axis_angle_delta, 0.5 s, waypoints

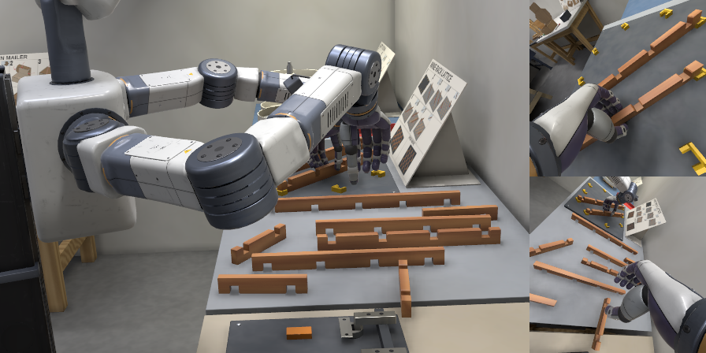R 502 -261 225, 0 0 -100, 57 82 0, 50, tips 15 14 125, 21 79 126, 4 79 125, -12 80 122, -27 82 109. L 708 357 42, 12 -5 -99, 37 -93 9, 29, tips 15 -25 124, 21 -69 125, 4 -69 125, -12 -71 122, -28 -73 109. Base. Camera -3 -1363 598, 28 91 -30, 95 -31 -6

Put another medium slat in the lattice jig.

right position: -0.1 0.0 -0.1; rotation: 0.46 -0.44 0.77 0.8; gripper: 5.1; thumb: 0.0 -0.1 0.0; index: 0.0 0.0 0.0; middle: 0.0 0.0 0.0; ring: 0.0 0.1 0.0; little: 0.0 0.0 0.0
left position: -1.1 -0.5 7.6; gripper: 2.8; thumb: 0.0 0.0 0.0; index: 0.0 0.1 0.0; middle: 0.0 0.1 0.0; ring: 0.0 0.2 0.0; little: 0.0 0.2 0.0
base: 0.0 0.0 0.0
